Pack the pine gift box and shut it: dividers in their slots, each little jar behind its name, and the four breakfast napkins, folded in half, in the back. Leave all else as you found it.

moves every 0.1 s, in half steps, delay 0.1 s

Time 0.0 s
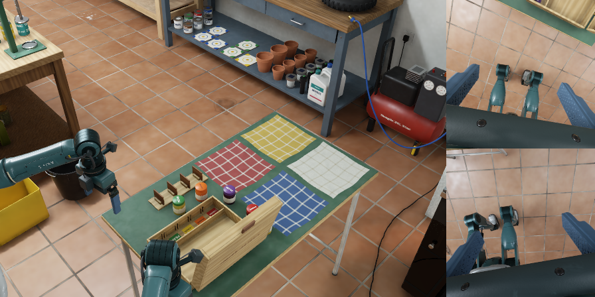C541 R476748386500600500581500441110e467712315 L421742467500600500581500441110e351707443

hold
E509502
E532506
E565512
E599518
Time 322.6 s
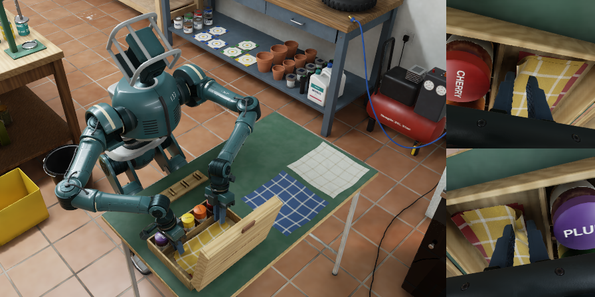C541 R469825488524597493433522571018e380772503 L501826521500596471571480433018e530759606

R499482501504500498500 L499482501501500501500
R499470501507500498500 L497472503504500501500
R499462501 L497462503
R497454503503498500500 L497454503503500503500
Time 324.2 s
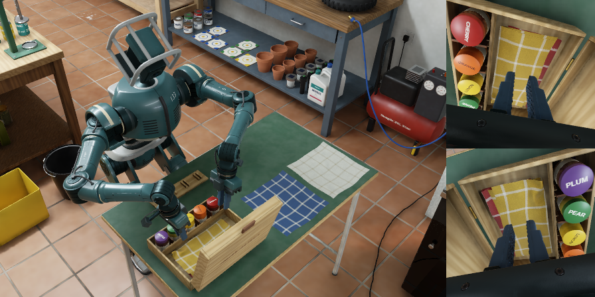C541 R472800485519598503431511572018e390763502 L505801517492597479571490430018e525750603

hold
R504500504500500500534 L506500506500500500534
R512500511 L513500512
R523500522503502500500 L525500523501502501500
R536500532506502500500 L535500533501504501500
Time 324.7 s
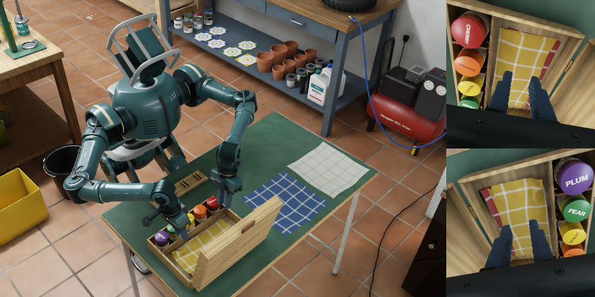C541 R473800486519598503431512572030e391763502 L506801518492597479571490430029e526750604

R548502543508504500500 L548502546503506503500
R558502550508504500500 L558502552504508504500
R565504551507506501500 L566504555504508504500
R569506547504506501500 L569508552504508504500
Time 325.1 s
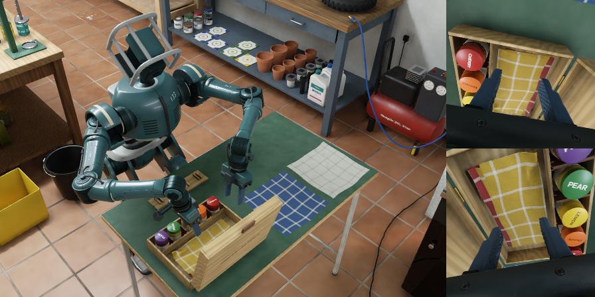C541 R482800494519598507433508574052e399763503 L516801527490598481568493427052e534751612

R572510544504506501500 L573512548504508504500
R573512539504506501500 L576512545504508504500
R573514537504506501500 L576514539503508503500
R570514534503506503500 L573514537504508501500
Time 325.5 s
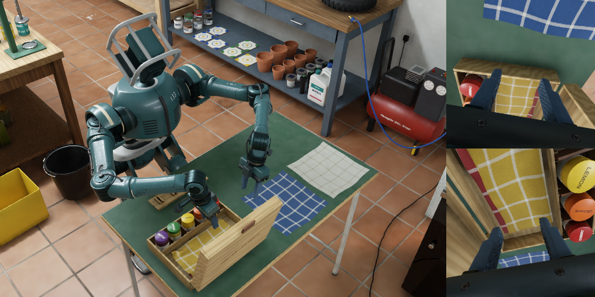C541 R497802503518598510437504577052e413764506 L531803537486598484564497423052e540754621

R561512528501506501500 L563512533504506501500
R549508522501504501500 L550510526503504503500
R533506515 L534506516501504501500
R520504511 L521504509
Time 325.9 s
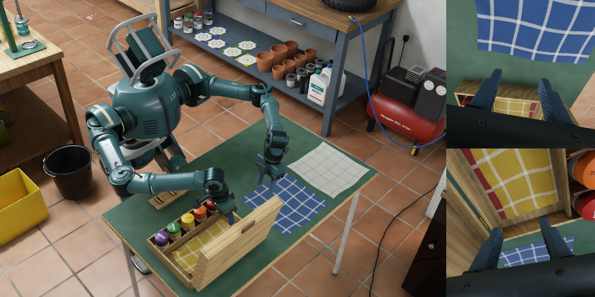C541 R510805509517598511439501580052e426764511 L544806543483598487560500420052e543756626

L510502504
hold
R501500499
hold
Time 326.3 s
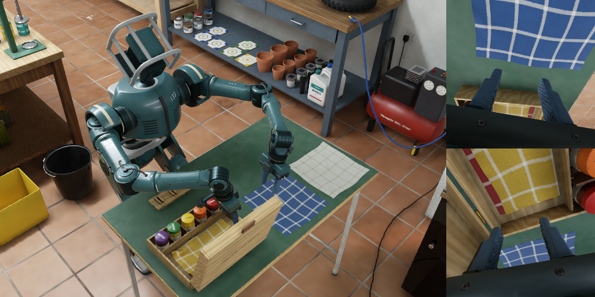C541 R513805511517598511440501580052e429764512 L547806545483598487559500420052e543756626

hold
hold
B500503500
R500500500500502500500 B500509500
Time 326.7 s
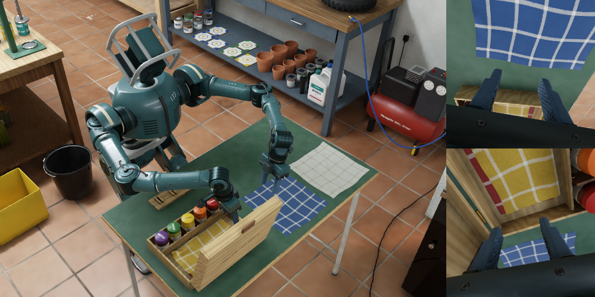C541 R513805511517598511440501580052e429764513 L547806545483598487559500420052e543756626

B500516500
R500500503500500500500 B500521500
B500526500
R500500500 B500531499
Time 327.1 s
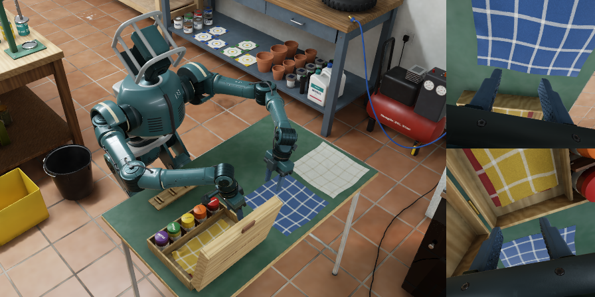C541 R518805516517598511440501580052e433764516 L552806549483598487559500420052e547756630

L501500501 B500534499
B501536500
B501536500
B500536500
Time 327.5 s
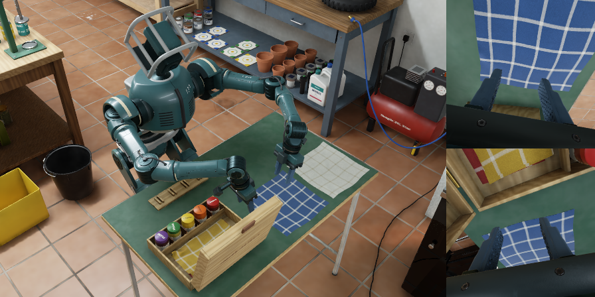C541 R528805525517598511440501580052e443764526 L562806559483598487559500419052e557756639

B500535499
B500532500
B500528500
B500524500
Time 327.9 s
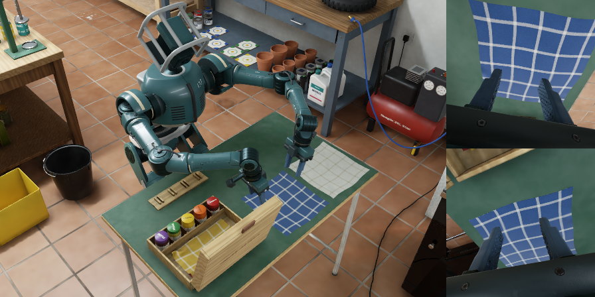C541 R538805535517598511440501580052e453764536 L573806569483598487559500419052e568756649

B500519499
B500513500
B500506500
hold
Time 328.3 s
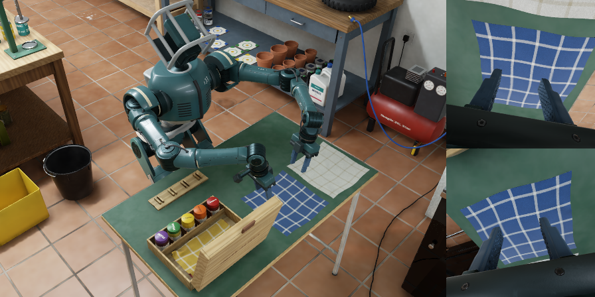C541 R544805540517598511440501580052e459764541 L578806574483598487559500419052e574756655

hold
hold
hold
R500504500 L501504499
R501510499 L503510497
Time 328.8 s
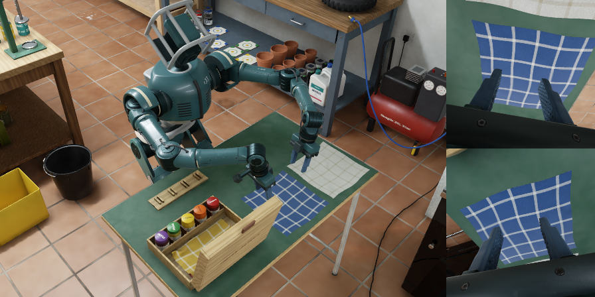C541 R543805540517598511440501580052e460764542 L578806574483598487559500419052e574756655

R504522498 L506522497
R507530498 L507530496
R507542498 L510540493
R508550497 L514548491
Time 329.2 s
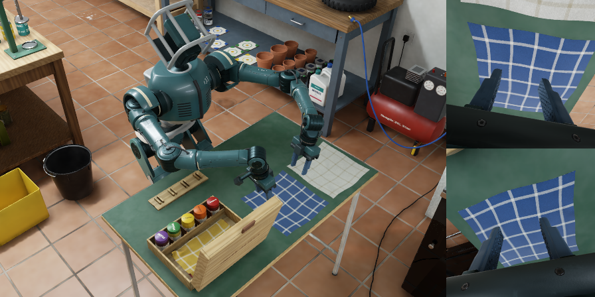C541 R544809539517598511440501580052e460766542 L579810573483598488559500419052e574758654

R511554497 L514554491
R511554497 L514556491
R508554497 L514554491
R507552498 L511552491
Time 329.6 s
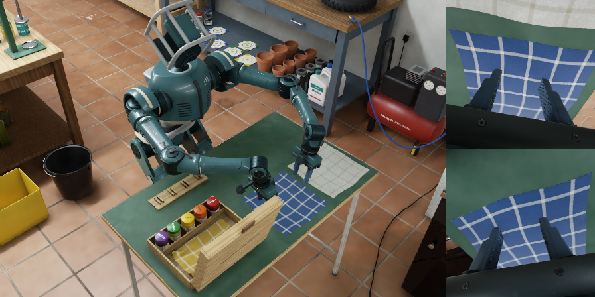C541 R546820539517598512440501580052e462771543 L581821571483598488559500419052e573764651

R504546498 L507544493
R503536500 L504536498
R501524499 L501524499
R500516500 L500516500
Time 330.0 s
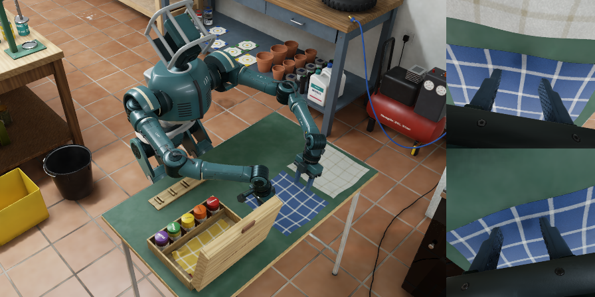C541 R548829538517598512440501580052e463775545 L583830570483598487559500419052e572769649

hold
L500502500
hold
hold
hold
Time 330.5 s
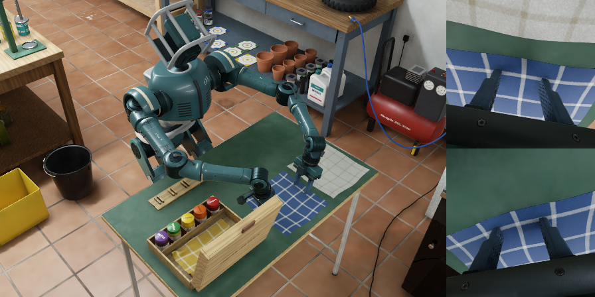C541 R548832538517598511440501580052e463776545 L583833570483598487559500419052e571770649

hold
hold
L499500499
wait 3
R500502500
R500504500 L500504500
R500506500 L500508500
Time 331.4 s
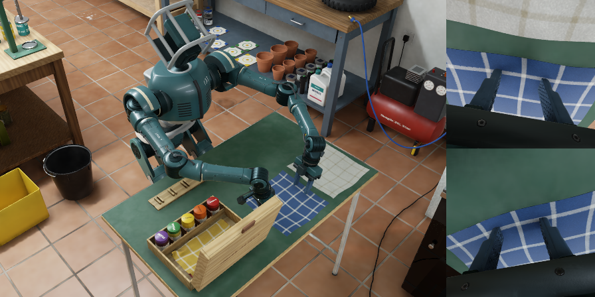C541 R548832538517598511440501580052e463776545 L583833570483598487559500419052e571770649

R500506500 L500510500
R500506500 L500508500
R500508500 L500508500
L500510500
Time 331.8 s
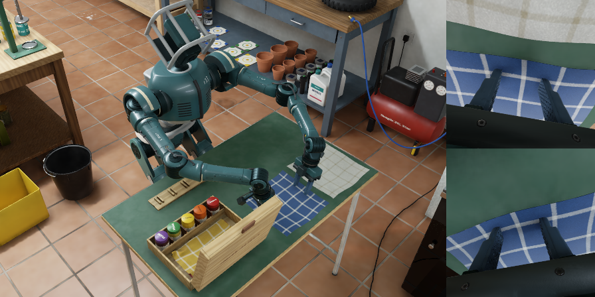C541 R548832538518598511440501580052e463776545 L583834570483598487559500419052e571770648

hold
hold
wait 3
R500508500500500500495 L500510500500500500494
hold
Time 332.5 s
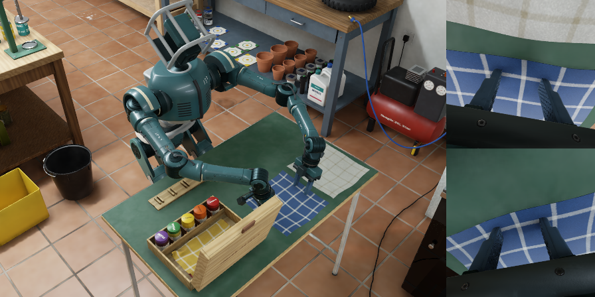C541 R548832538517598512440501580052e464777545 L583834570483598488559500419052e571770648

hold
L501510499
R501508499500500500494 L501510499500500500495
hold
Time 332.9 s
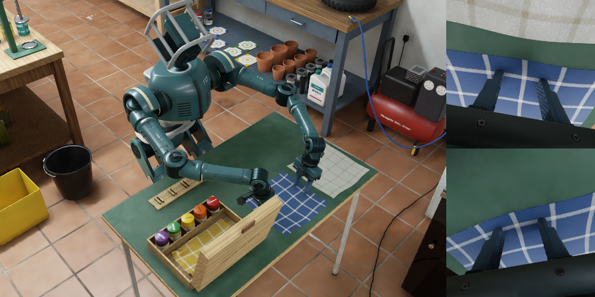C541 R547832539517598512440501580048e464777545 L583834570483598488559500419047e571771648

hold
hold
R501508499499500499494 L501510499500500500493
hold
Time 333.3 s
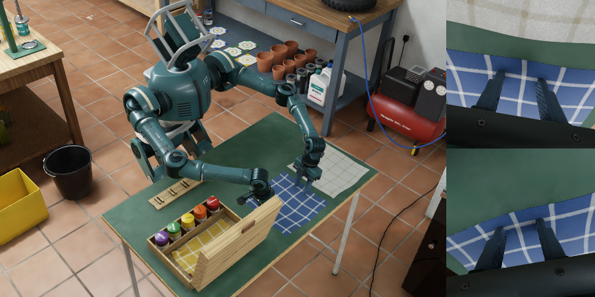C541 R547832539517598512440501580039e464777545 L583834570483598488559500419039e571771648

hold
hold
R500508497500500500495 L500510500500502500495
hold
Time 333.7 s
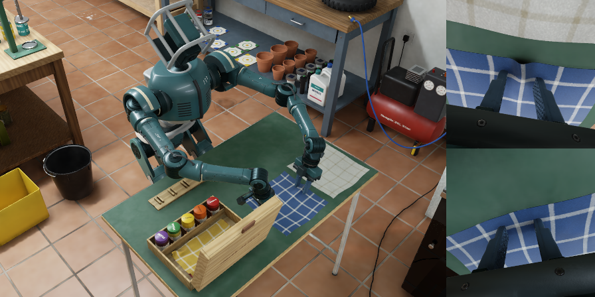C541 R547832539518598512440501580034e463777545 L583834569483598488559500419034e571771648

hold
hold
R501508496499500501494 L501510501500500500493
hold
hold
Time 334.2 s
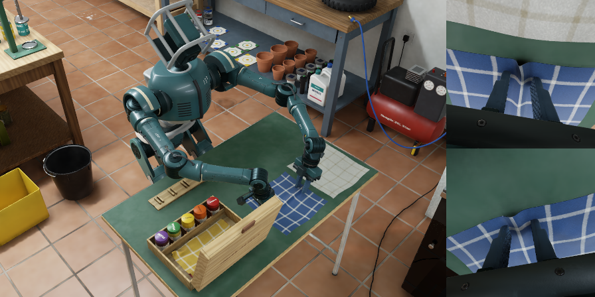C541 R547832539518598512440501580028e463777545 L583834570483598488559500419027e571771648

hold
R501508499500500500494 L503510500500500500495
hold
hold
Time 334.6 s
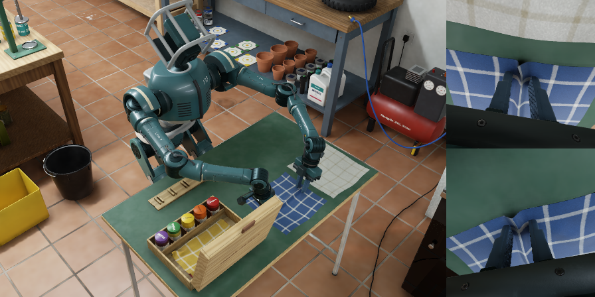C541 R548832539517598512440501580023e464777545 L583834570483598488559500419023e571771648

hold
R500508497500500500494 L501510499500500500494
hold
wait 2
R500508500500502500496 L501510501501500499495
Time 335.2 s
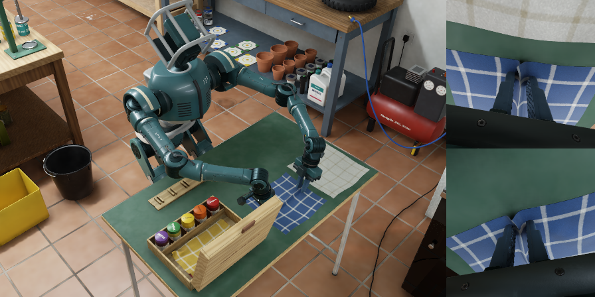C541 R548832539518598512440501580017e464777545 L583834569483598488559500419018e571771648

hold
L501510501500500500500
hold
R500510497
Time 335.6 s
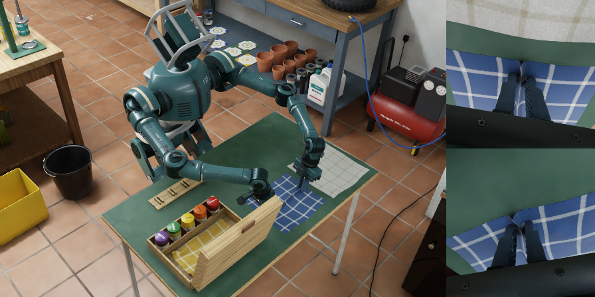C541 R548832539518598512440501580014e463777545 L583834569483598488559500419014e571770648

hold
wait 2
R500508500499500501493 L501510499500500500493
R500508500499500501493 L501510499500500500493
R501508499500500500495 L501510501500500500494
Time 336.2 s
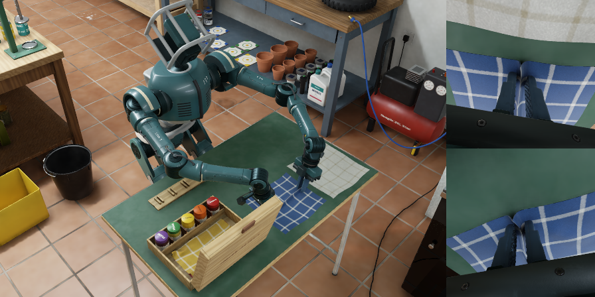C541 R548832539518598511440501580010e463777545 L583834569483598488559500419013e571771648

L501510501501500501495
hold
R499508499
hold
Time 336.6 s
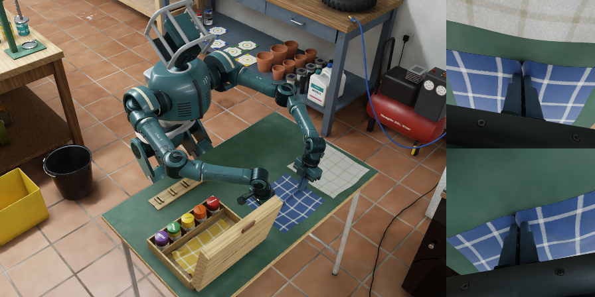C541 R548832539518598511440502580002e463777545 L583834569483598488559500419002e571771648

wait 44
L501508501
R499504499 L501506501
L501504501
R499502499
hold
hold
R500502500
hold
hold
R500498500 L501500501
R501492499500498500500 L501492501501498499500
